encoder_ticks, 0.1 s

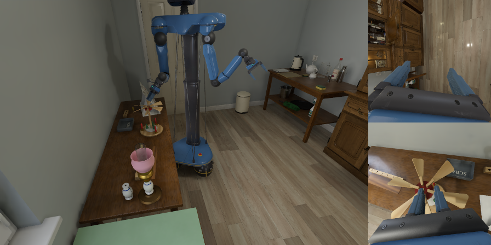R joints -22 -20 131 -35 -87 -126, 400 -225 1063, 52 -41 -75, -62 -79 0, 26. L joints 92 6 140 0 -103 99, 68 649 1229, -2 68 -73, 17 -72 -67, 94. Torso joints 844. Base. Camera 1670 575 1668, -81 -31 -50, -33 94 -5
1800,1816,3537,1652,1057,620,26,3091,2114,3643,2050,873,3172,94,844,0,0,2048

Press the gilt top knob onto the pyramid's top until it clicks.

1861,1817,3557,1638,1013,636,42,3091,2114,3643,2049,873,3172,94,844,0,0,2048
